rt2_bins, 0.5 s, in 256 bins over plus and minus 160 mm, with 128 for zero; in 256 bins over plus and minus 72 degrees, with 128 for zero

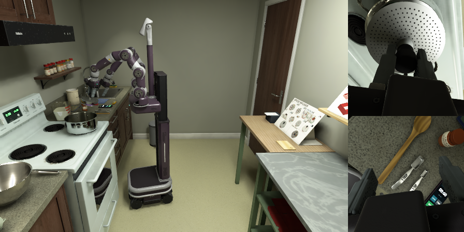R 410 -202 286, 52 1 -86, 60 -72 35, 94. L 455 101 343, 27 -3 -96, -69 69 -22, 30. Base. Camera 205 1939 808, -22 -91 -35, -97 24 0

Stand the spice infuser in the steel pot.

0 128 128 128 128 128 128 0 128 128 128 128 128 128 195 129 127 130
